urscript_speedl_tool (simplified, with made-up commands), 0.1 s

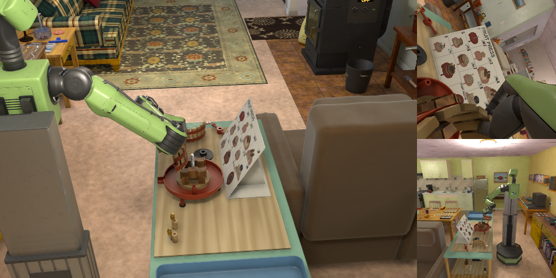R -122 1005 1450, 35 87 -35, 84 -12 53, 0, tips 16 36 124, 16 54 126, 6 45 63, -10 43 56. Base. Camera 1292, -1 57 82, 100 1 0

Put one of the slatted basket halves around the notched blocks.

speedl(in_tool([0.047, 0.209, 0.002, 0.32, -0.22, 0.44]), a=5)
rq_move(255)
set_thumb([0.000, 0.000, 0.000])
set_index([0.000, 0.000, 0.000])
set_middle([0.000, 0.000, 0.000])
set_ring([0.000, 0.000, 0.000])
set_base([0.000, 0.000, 0.00])
